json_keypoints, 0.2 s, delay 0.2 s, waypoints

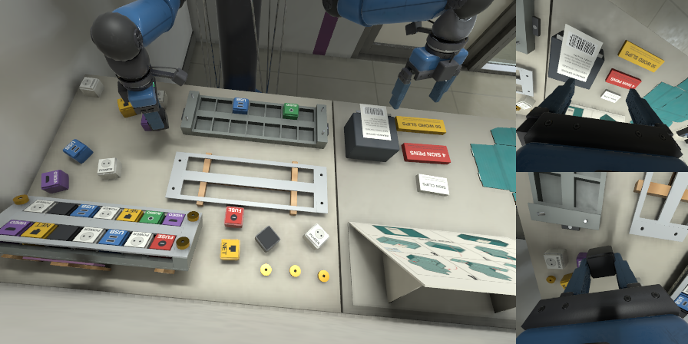R 372 -281 100, 0 -1 -100, 100 7 0, 44. L 458 355 171, 23 8 -97, -1 100 8, 94. Base. Camera 796 -127 644, -39 12 -91, 18 98 6
{"right": {"points": [371.2, -280.2, 219.5, 339.7, -283.4, 99.5, 403.4, -278.8, 99.6]}, "left": {"points": [430.1, 345.1, 287.4, 457.5, 411.9, 175.9, 458.6, 298.3, 166.3]}, "base": [0.0, 0.0, 0.000]}

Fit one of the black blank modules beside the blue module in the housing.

{"right": {"points": [310.7, -129.5, 218.5, 285.4, -124.0, 98.3, 337.1, -135.3, 98.6]}, "left": {"points": [429.4, 345.6, 287.8, 457.2, 412.4, 176.4, 458.4, 298.8, 166.9]}}
